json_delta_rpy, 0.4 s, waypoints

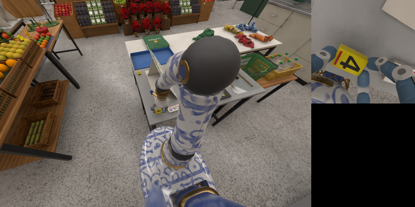R 335 -15 47, 1 -2 -100, -6 -100 2, 35, tips 0 -49 147, 12 7 148, -12 7 149. Base. Camera 7 130 670, 52 -17 -84, -30 -95 0

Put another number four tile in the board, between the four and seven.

{"arm": {"position": {"x": -15.5, "y": -101.0, "z": 14.1}, "rotation": {"roll": 0.0, "pitch": 0.5, "yaw": 26.2}, "grip": 0.14, "thumb": {"thumb_x": 0.0, "thumb_y": 5.1, "thumb_z": -0.4}, "index": {"index_x": -2.0, "index_y": -3.0, "index_z": -1.2}, "middle": {"middle_x": 2.2, "middle_y": -3.5, "middle_z": -1.1}}, "base": {"forward": 0.0, "left": 0.1, "turn_left": 0.0}}
